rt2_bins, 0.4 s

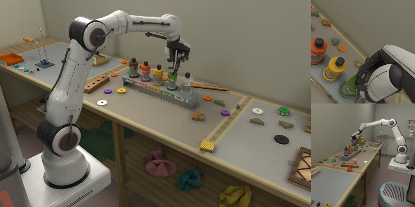R 753 73 981, 0 0 -100, 94 35 0, 16, tips 20 46 177, 34 85 179, 8 83 178, -14 61 79, -32 60 72. Base. Camera -250 -747 1518, 63 59 -50, 69 -73 1

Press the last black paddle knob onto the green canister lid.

0 128 128 128 128 128 128 199 128 123 128 128 134 128 128 134 128 129 126 132 128 127 132 128 128 128
